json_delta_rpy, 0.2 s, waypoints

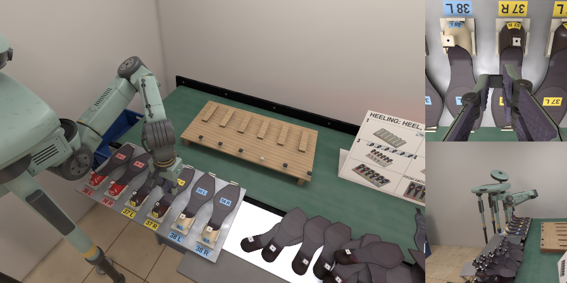R 369 -282 150, 1 0 -100, -15 99 -1, 16. Base. Camera 91 -611 783, 60 38 -70, 56 -83 3

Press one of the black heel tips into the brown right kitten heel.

{"arm": {"position": {"x": -48.1, "y": 21.7, "z": -5.5}, "rotation": {"roll": 0.2, "pitch": 0.5, "yaw": -0.2}, "grip": 0.07}}
